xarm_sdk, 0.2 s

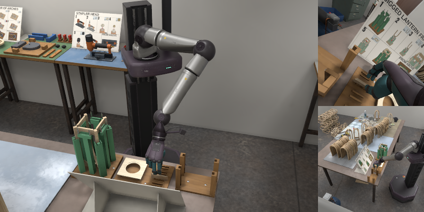R 551 -95 65, -1 0 -100, 83 -56 -1, 18, tips 15 30 124, 24 64 126, 6 64 126, -10 40 66, -22 38 59. Base. Camera 1538 -387 1086, -80 24 -55, 30 95 -2
arm.set_servo_cartesian([551.0, -95.5, 65.0, -179.7, 0.1, 55.8])
arm.set_gripper_position(162)
arm.move_thumb(15.1, 30.3, 124.4)
arm.move_index(24.2, 63.5, 125.5)
arm.move_middle(6.0, 63.8, 125.6)
arm.move_ring(-9.9, 39.9, 66.0)
arm.move_little(-21.6, 38.4, 59.2)
base.move(0.0, 0.0, 0.0)

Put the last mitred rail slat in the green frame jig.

arm.set_servo_cartesian([550.9, -95.7, 34.5, -179.8, 0.0, 55.8])
arm.set_gripper_position(160)
arm.move_thumb(15.2, 30.1, 124.4)
arm.move_middle(5.9, 63.8, 125.6)
arm.move_ring(-9.9, 40.0, 66.2)
arm.move_little(-21.4, 38.4, 59.2)
base.move(0.2, 0.0, 0.0)
